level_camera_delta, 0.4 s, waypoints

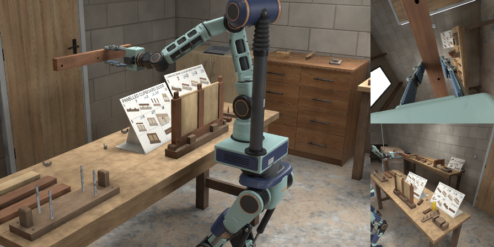R -340 392 2143, -82 0 57, 0 100 0, 49. Base. Camera 905, 0 32 95, 100 0 0

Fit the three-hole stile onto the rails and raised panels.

R500499500500500501490 B497494500
